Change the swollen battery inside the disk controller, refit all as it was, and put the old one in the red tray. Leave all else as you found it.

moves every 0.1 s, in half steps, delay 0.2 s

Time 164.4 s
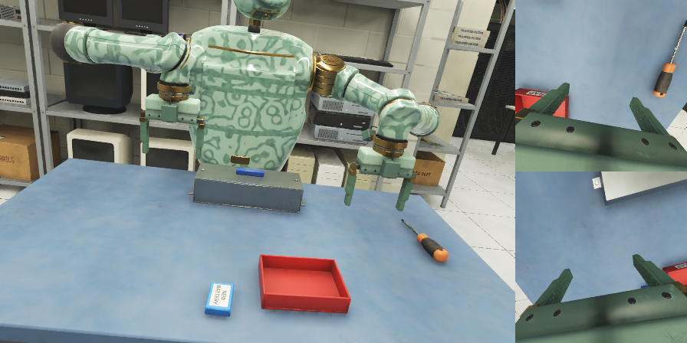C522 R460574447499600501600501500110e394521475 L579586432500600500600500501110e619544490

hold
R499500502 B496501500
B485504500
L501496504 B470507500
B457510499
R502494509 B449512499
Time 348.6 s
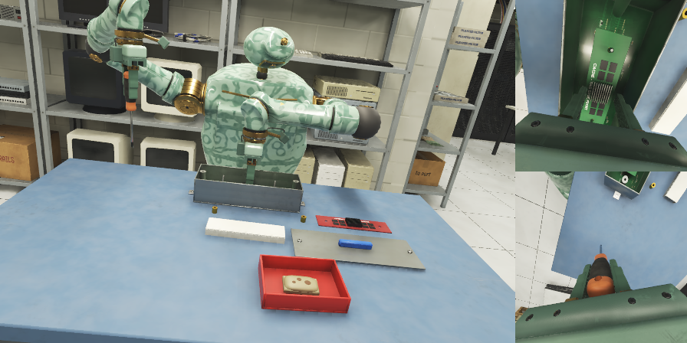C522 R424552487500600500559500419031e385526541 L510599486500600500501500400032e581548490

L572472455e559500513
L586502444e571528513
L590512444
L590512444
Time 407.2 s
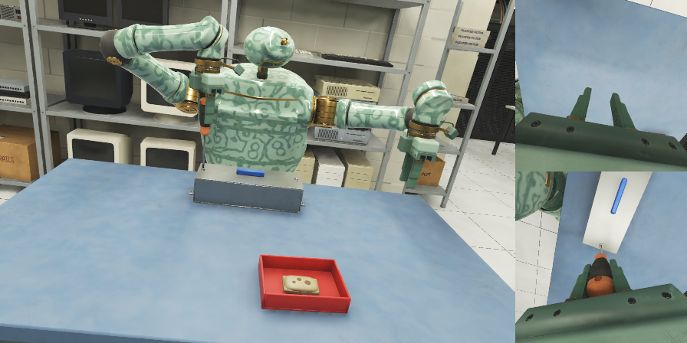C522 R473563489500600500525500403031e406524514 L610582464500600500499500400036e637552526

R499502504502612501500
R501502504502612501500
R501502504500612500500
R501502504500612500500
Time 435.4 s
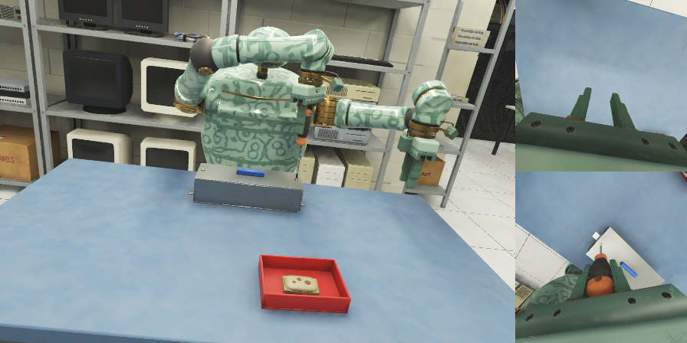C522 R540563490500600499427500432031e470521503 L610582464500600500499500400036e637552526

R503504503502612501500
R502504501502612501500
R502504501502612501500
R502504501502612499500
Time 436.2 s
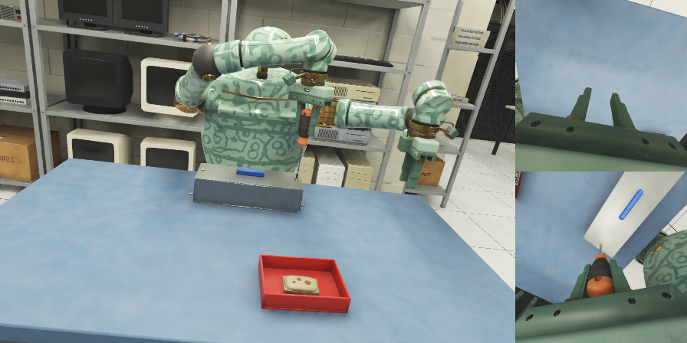C522 R542563490500600500448500585031e472525502 L610582464500600500499500400036e637552526

R500504500501566498500
hold
hold
R500504500502502501500
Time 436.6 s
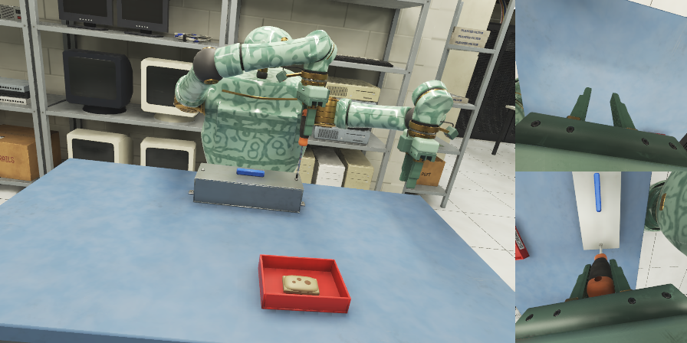C522 R542563489500600499484501599031e473527501 L610582464500600500499500400036e637551526

hold
hold
R499496502500484500500
R499490504500462500500
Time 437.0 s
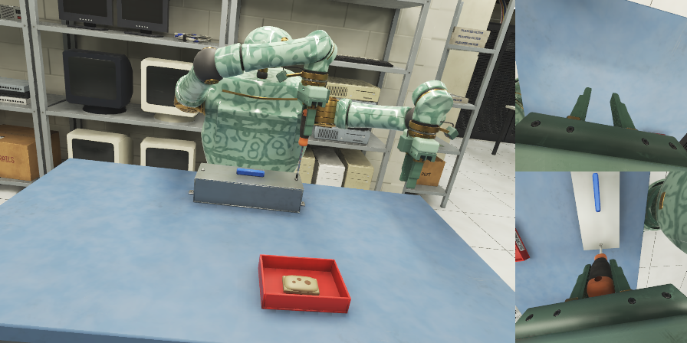C522 R542563489500600500485500599031e473527501 L610582464500600500499500400036e637551526

R499490504500432500500
R497494503500406500500
R497498503498394499500
R496498505498392499500
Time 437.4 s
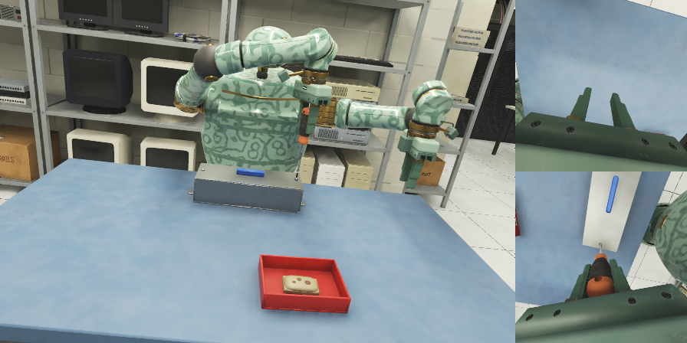C522 R542562490500600501440499580031e473524502 L610582464500600500499500400036e637551526

R496498505499390502500
R495498503500390500500e496496501
R496498501498392499500
R496498499498392499500
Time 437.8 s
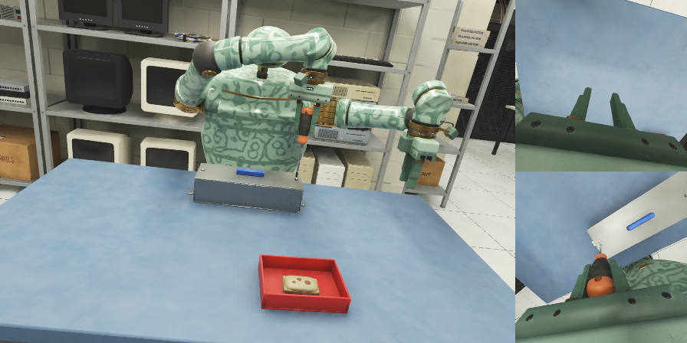C522 R541562490500600500400500499031e472522503 L610582464500600500499500400036e637551526

R496498501500390500500
R498498501500390500500
R496500499498390499500
R497500497498392499500
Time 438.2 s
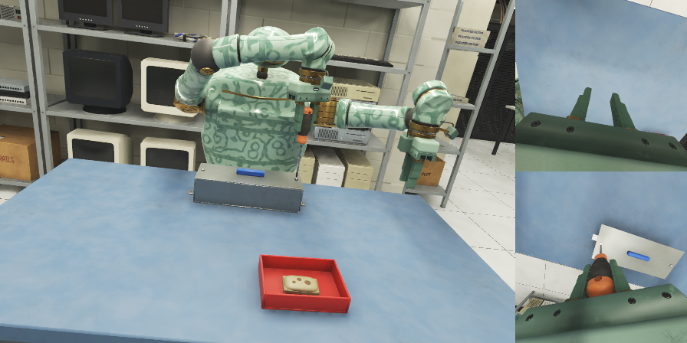C522 R540562490500600500434500425031e471521504 L610582464500600500499500400036e637551526

R499498498499392502500
R499498498499390502500
R501498498498390499500
R501498498498390499500e498502499
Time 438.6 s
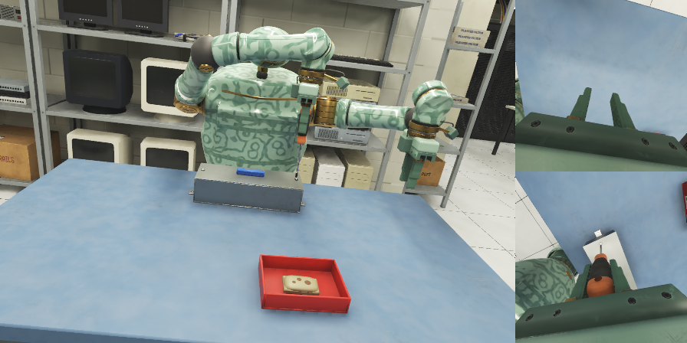C522 R540562489499600500501500400031e470519505 L610582464500600500499500400036e637551526

R501498498500392500500
R501500498500392500500
R502498499500392500500
R502498501499392502500
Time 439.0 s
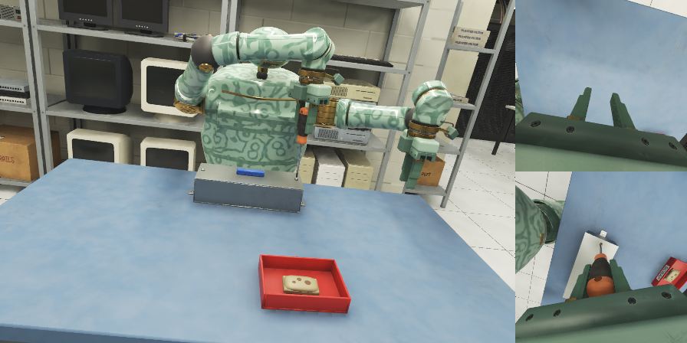C522 R540562488500600500575500434031e470519505 L610582464500600500499500400036e637552526

R504498501498390501500
R504500501498398499500
R502506501500436500500
R499512502500486500500
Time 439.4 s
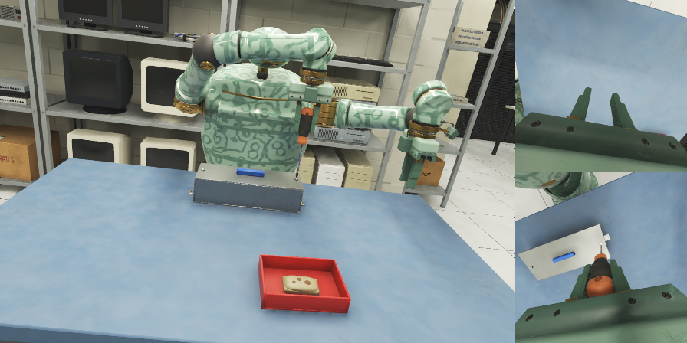C522 R541562488500600500600500509031e471518506 L610582464500600500499500400036e637552526

R498508501500544500500
R496504501500588500500
R496504501502606501500
R496504501502612501500e496510493
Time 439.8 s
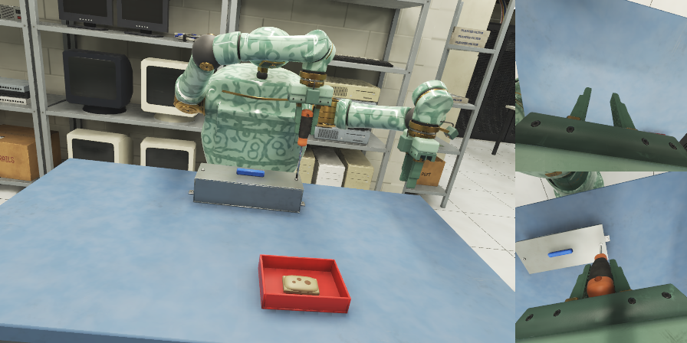C522 R541563488501600500597499475031e471519505 L610582464500600500499500400036e637552526

R497504503502612501500
R496504505500612500500
R496504505500612500500
R497504503502612501500
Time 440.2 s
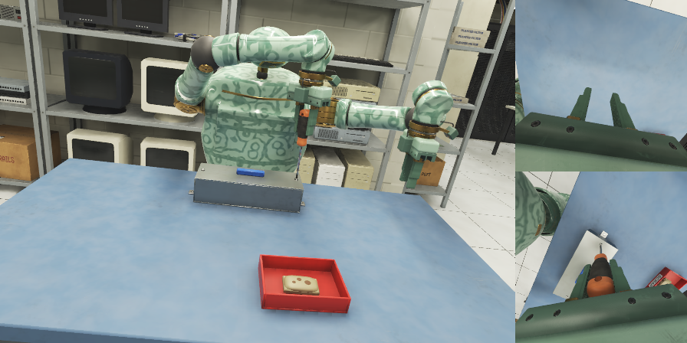C522 R540563489500600499546499411031e470520504 L610582464500600500499500400036e637552526

R499504504502610501500
R498504506502612501500
R500504506502612501500e502510494
R501504504502612501500
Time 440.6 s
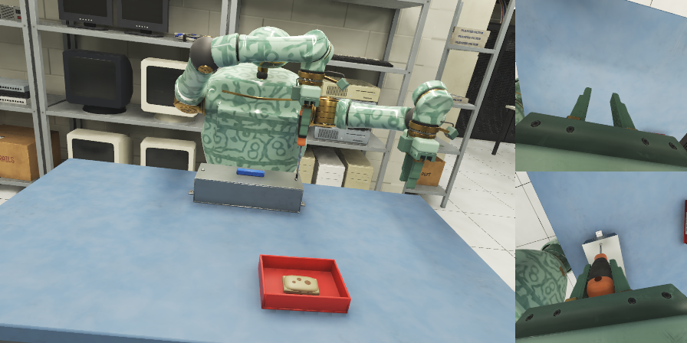C522 R540563489500600499475500403031e470520504 L610582464500600500499500400036e637552526

R501504504502612501500
R501504502502612501500
R503504503502610501500e508514494
R503504503502610501500
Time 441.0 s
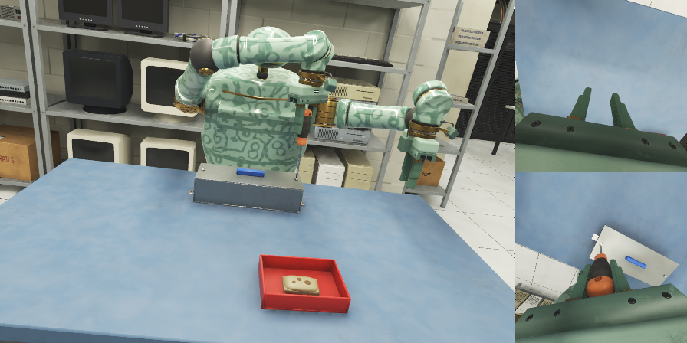C522 R541563490500600499411500454031e470522503 L610582464500600500499500400036e637552526

R502504501502612501500
R502504501502612499500
R502504501502612501500
R502504499502612501500
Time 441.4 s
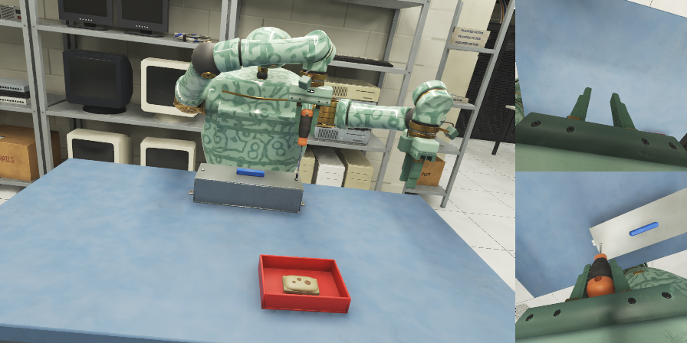C522 R541563490500600500410500544031e471524502 L610582464500600500499500400036e637552526

R502504499502612501500e507520492
R501504498502604501500
R500504500502566499500
hold
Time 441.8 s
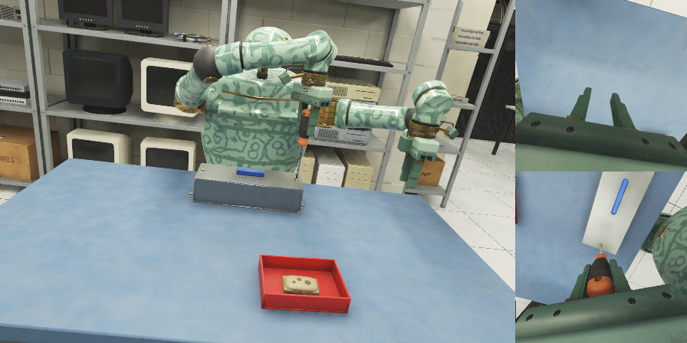C522 R542563489500600500466500594031e473527501 L610582464500600500499500400036e637552526

R499504502500504500500
hold
R500502500502500501500
R499496502502486501500
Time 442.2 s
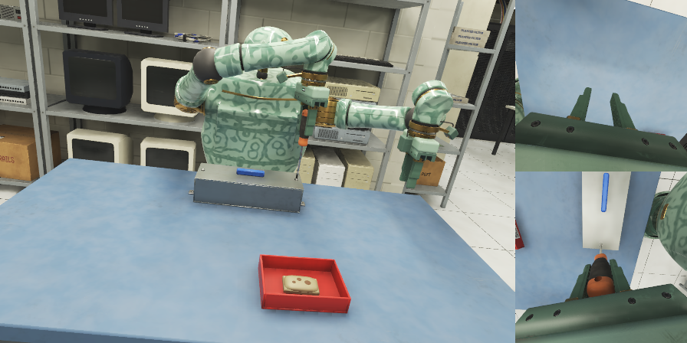C522 R542563489500600500470500595031e473527501 L610582464500600500499500400036e637552526

R499490504500464500500
R498490506500434500500
R497494503500406500500
R497498503498394499500
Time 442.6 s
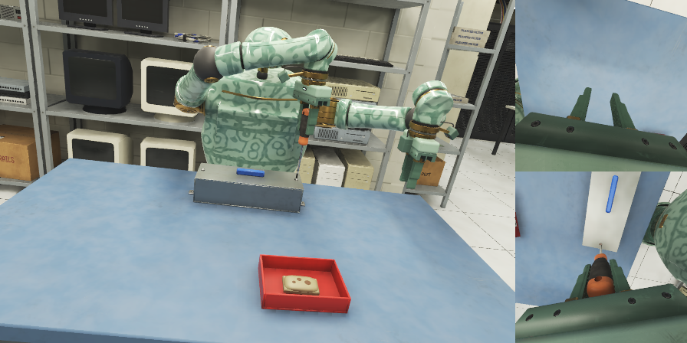C522 R542562490500600501444499583031e473525502 L610582464500600500499500400036e637552526

R497500503498392499500
R495498503498390499500
R496496501500390500500
R496498501500392500500
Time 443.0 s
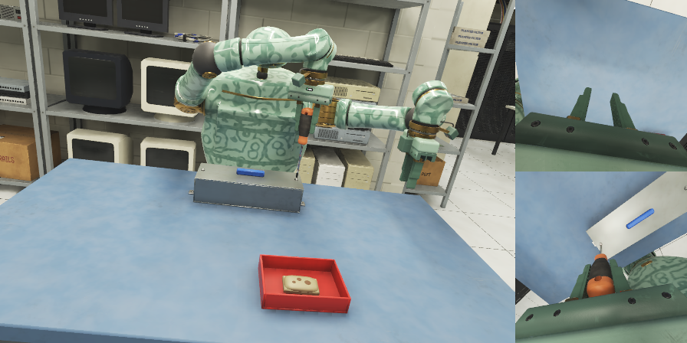C522 R541562490500600500401500515031e471523503 L610582464500600500499500400036e637552526

R496498501498392499500
R496498501498392499500
R496498499500390500500e498500499
R499498498499390502500
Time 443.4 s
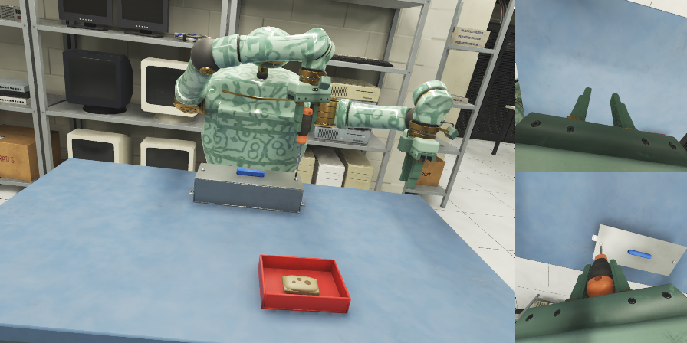C522 R540562490500600500429500430031e470520504 L610582464500600500499500400036e637552526

R499500498498390499500
R498500499498390499500
R499498498500392500500
R501498498500392500500
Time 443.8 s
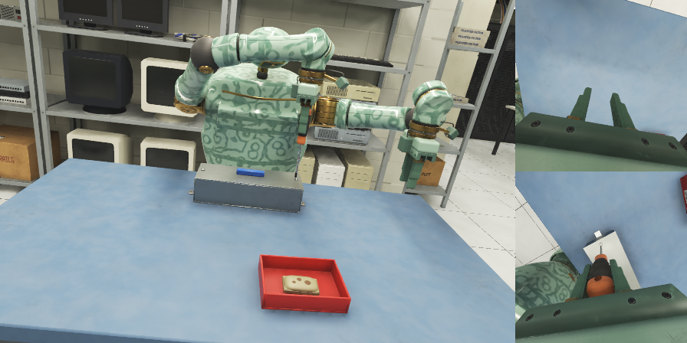C522 R540562489500600500495500400031e470520504 L610582464500600500499500400036e637552526

R501498498498390499500
R501498498498390501500
R501498498499392502500
R504498499500390500500
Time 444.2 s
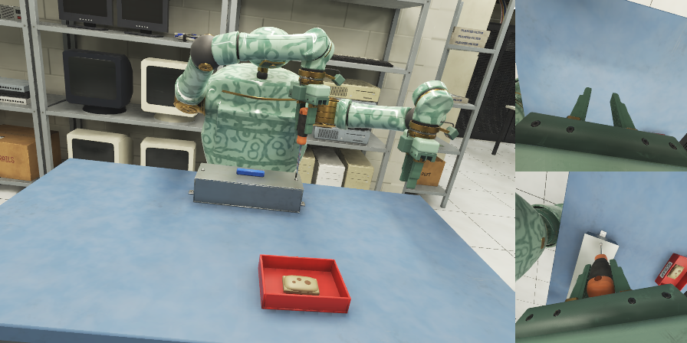C522 R540562488500600500577500437031e470519505 L610582464500600500499500400036e637552526

R504498499500390500500
R502500501498390499500
R501500502498398499500
R501506502499438502500
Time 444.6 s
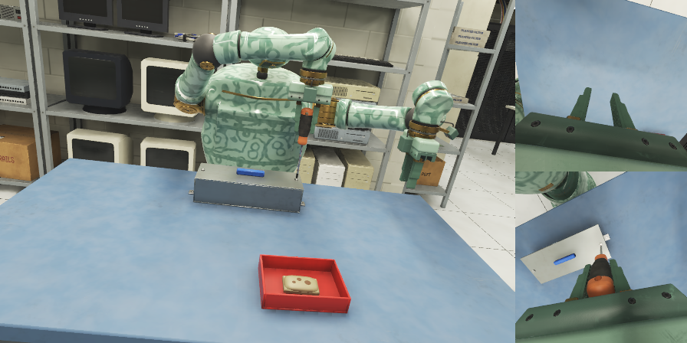C522 R541562488501600500599499514031e471518506 L610582464500600500499500400036e637552526

R501510502499486502500
R499510502500544500500e497512491
R496510501502588499500
R496510499502606499500
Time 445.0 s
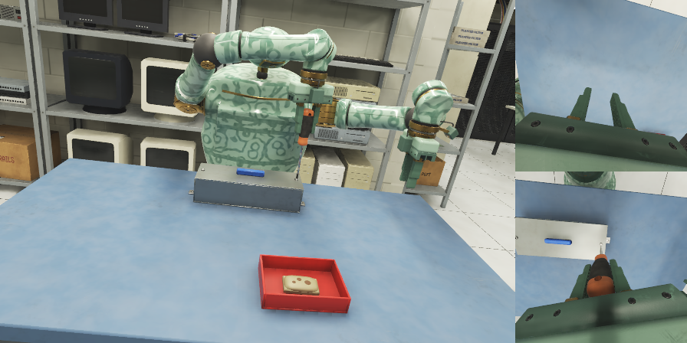C522 R541563488500600499600500509031e471518505 L610582464500600500499500400036e637552526

R498510501502612501500
R497510503502612501500
R497510503500612500500
R497510503502612501500
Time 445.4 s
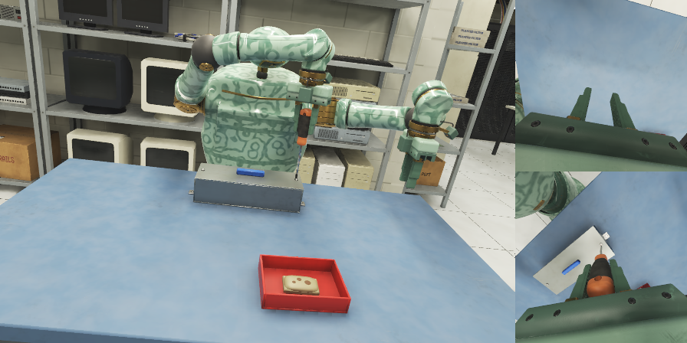C522 R540563489500600500574499433031e470519505 L610582464500600500499500400036e637552526

R497510503502612501500
R499510504502612501500e498514491
R498510506502612501500e501516490
R500510506502612501500
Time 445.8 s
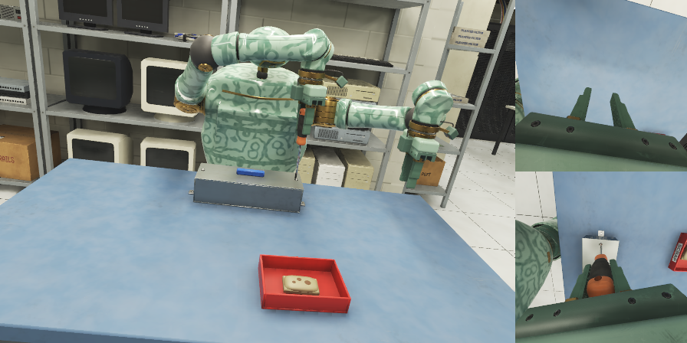C522 R540563489500600499510499400031e470520504 L610582464500600500499500400036e637552526

R500510506504612499500
R503510505504612499500
R503510505504612499500
R505510506504612499500
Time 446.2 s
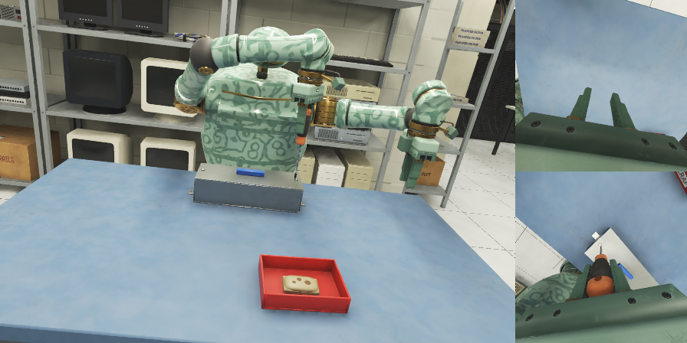C522 R540563490499600499425499433031e470521503 L610582464500600500499500400036e637552526

R505510504502612499500
R505510504503612497500
R504510501503612497500e500524485
R504510499503612497500
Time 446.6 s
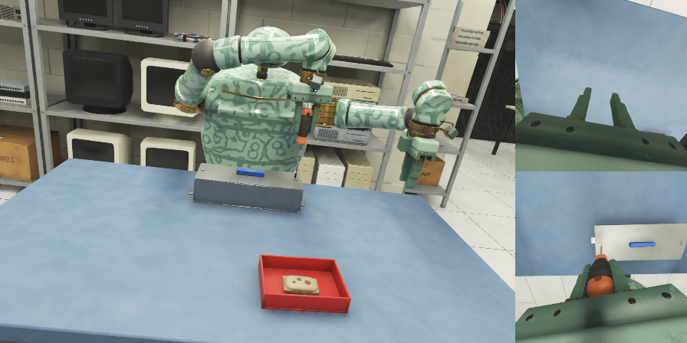C522 R541563490499600499400499500031e471522503 L610582464500600500499500400036e637552526

R507510498502612499500
R505510497501610498500
R503510497501604498500
R501510496501566498500
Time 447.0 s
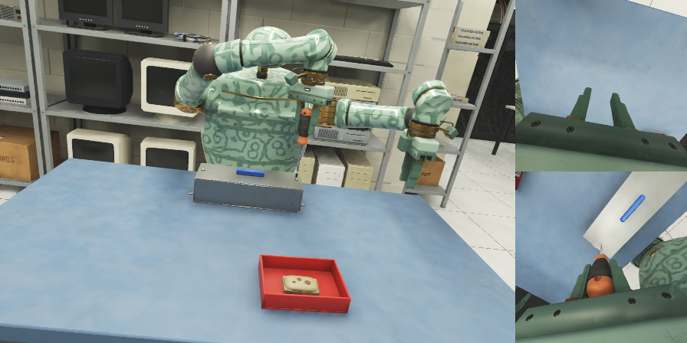C522 R542563490499600500441499580031e473525502 L610582464500600500499500400036e637552526

hold
hold
hold
R499502498498486499500
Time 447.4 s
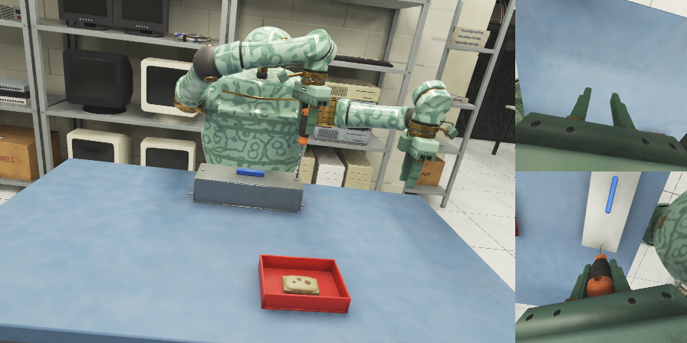C522 R542563490500600501457499590031e473526501 L610582464500600500499500400036e637552526

R497496497498464499500
R497494497498434499500
R498494501500406500500
R498498501500394500500
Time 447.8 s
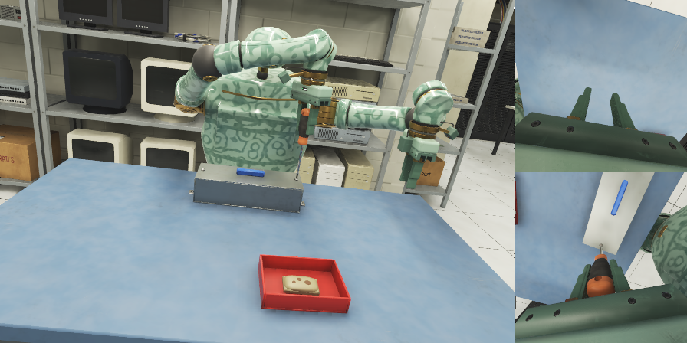C522 R541562489500600500426500567031e472524502 L610582464500600500499500400036e637552526

R499498502498392499500
R499498502498390499500e499496502
R499498502499390502500
R498498501500392500500
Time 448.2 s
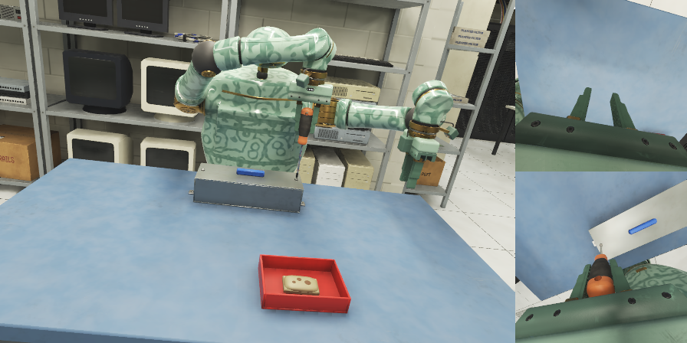C522 R541562489500600500400500490031e471522503 L610582464500600500499500400036e637552526

R498498501498392499500
R498500501498390499500
R499500502500390500500
R500498500500390500500
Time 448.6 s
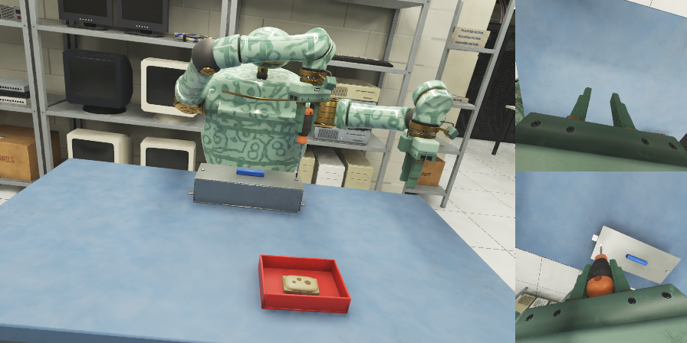C522 R541562489500600500440500420031e471521504 L610582464500600500499500400036e637552526

R500498500498392499500
R499498502498392499500
R498498501499390502500
R500498500499390502500
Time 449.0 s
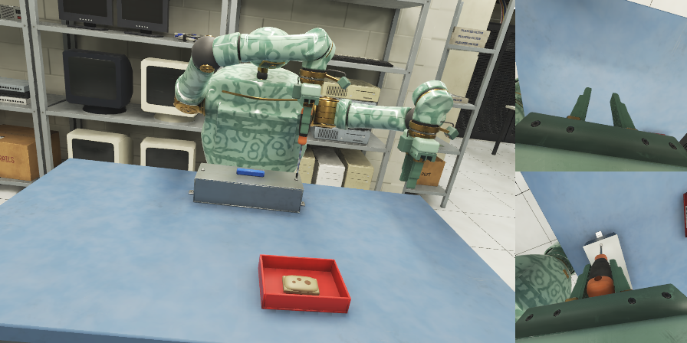C522 R541562489500600500509499400031e471519505 L610582464500600500499500400036e637552526

R500500500500392500500
R500500500500392500500
R500498500500390500500
R500498500498390499500
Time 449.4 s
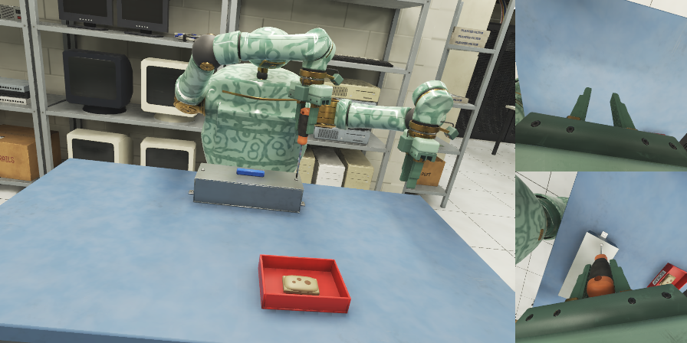C522 R541562489500600500586500448031e471518505 L610582464500600500499500400036e637552526

R499498502498390499500e501500498
R499498502499392502500
R499500502499400502500
R499506502500438500500
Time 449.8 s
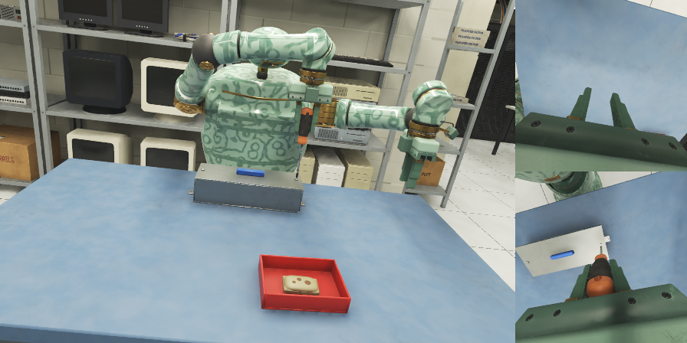C522 R541562489500600500596500528031e471518506 L610582464500600500499500400036e637552526

R500512500500486500500
R500508500500542500500
R499504502500588500500
R499506502500608500500
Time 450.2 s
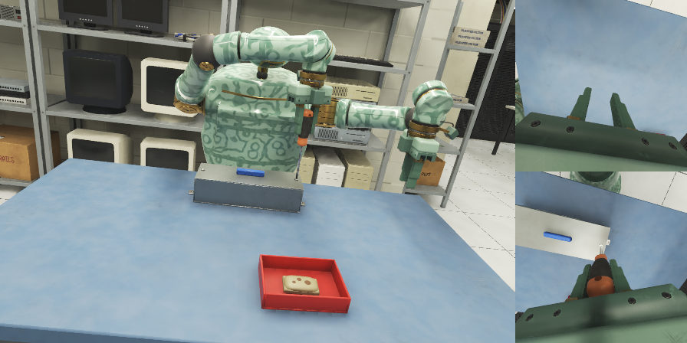C522 R541563489500600500597500523031e471518505 L610582464500600500499500400036e637552526

R498504501502610501500
R498502501502610501500e500512492
R499502502500610500500
R499504502500610500500
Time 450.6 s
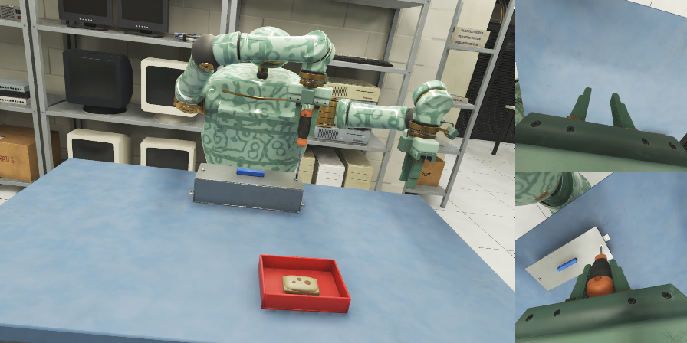C522 R541564489500600500588500453031e471520504 L610582464500600500499500400036e637552526

R498504501500612500500
R498504501502612501500
R499502502502610501500
R499502502502610501500
